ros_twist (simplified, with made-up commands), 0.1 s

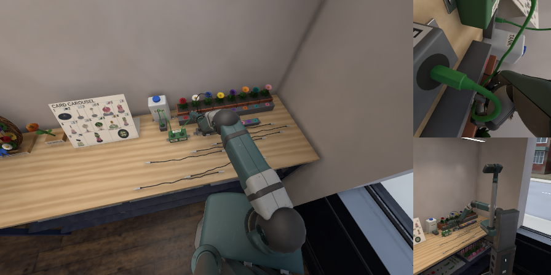R 724 368 75, 86 -14 -49, 19 98 6, 12, tips 18 28 107, 17 66 108, 6 43 74. Base. Head 10 57. Camera 9 185 893, 53 9 -84, 17 -99 0

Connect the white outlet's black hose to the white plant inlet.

twist: {linear: {x: -0.071, y: 0.012, z: 0.069}, angular: {x: -0.01, y: 0.00, z: 0.08}}
gripper: {position: 0.013}
thumb: {thumb_x: 0.000, thumb_y: 0.000, thumb_z: 0.000}
index: {index_x: 0.000, index_y: 0.000, index_z: 0.000}
middle: {middle_x: 0.000, middle_y: 0.000, middle_z: 0.000}
cmd_vel: {linear: {x: 0.000, y: 0.000}, angular: {z: 0.00}}
head: {pan: 0.00, tilt: 0.00}
